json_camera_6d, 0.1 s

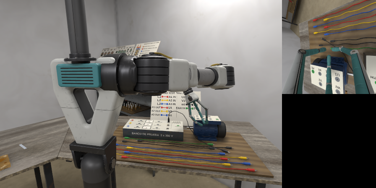R 390 180 1032, 40 90 -17, -54 38 75, 24, tips 0 -18 199, 16 9 199, -16 9 200. Base. Camera 1461, -3 -98 -21
{"arm": {"position": [0.390, 0.180, 1.032], "rotation": [-0.741, 0.216, -0.635, -0.536, 0.379, 0.754], "gripper": 0.024, "thumb": [0.000, -0.018, 0.199], "index": [0.016, 0.009, 0.199], "middle": [-0.016, 0.009, 0.200]}, "base": [0.000, 0.000, 0.000]}

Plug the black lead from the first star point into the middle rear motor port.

{"arm": {"position": [0.423, 0.223, 1.008], "rotation": [-0.700, 0.194, -0.687, -0.486, 0.575, 0.658], "gripper": 0.024, "thumb": [0.000, -0.018, 0.199], "index": [0.017, 0.009, 0.199], "middle": [-0.017, 0.010, 0.200]}, "base": [0.000, 0.000, 0.000]}
